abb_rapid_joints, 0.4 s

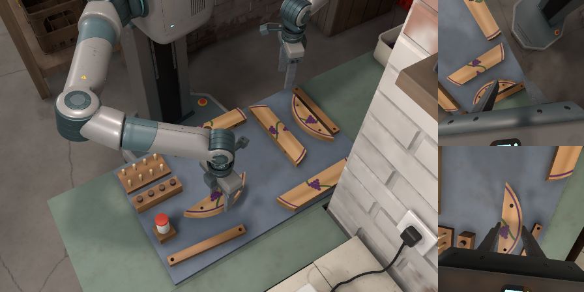R joints 97 45 -106 94 -86 78 -39, 647 -302 851, 1 0 -100, 100 -6 1, 55. L joints 105 36 -102 127 -83 80 -32, 469 128 921, 0 -1 -100, -86 51 -1, 68. Torso joints 635. Base. Camera 1108 -698 1966, -44 37 -81, 65 76 -1
T_ROB_R: MoveAbsJ [96.5,45.3,-106.1,93.6,-86.4,77.9,-39.3], vmax, fine, tool0;
T_ROB_R: g_MoveTo 54.9;
T_ROB_L: MoveAbsJ [104.6,35.5,-102.4,126.7,-83.0,79.6,-31.7], vmax, fine, tool0;
T_ROB_L: g_MoveTo 68.1;
Set_torso [635.5];
Set_base [0.0,0.0,0.0];

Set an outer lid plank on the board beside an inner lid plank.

T_ROB_R: MoveAbsJ [97.0,38.6,-104.5,97.9,-86.3,79.1,-59.5], vmax, fine, tool0;
T_ROB_R: g_MoveTo 43.6;
T_ROB_L: MoveAbsJ [106.6,43.8,-103.3,125.8,-81.3,81.7,-45.5], vmax, fine, tool0;
Set_torso [634.1];
Set_base [0.0,-0.1,0.0];
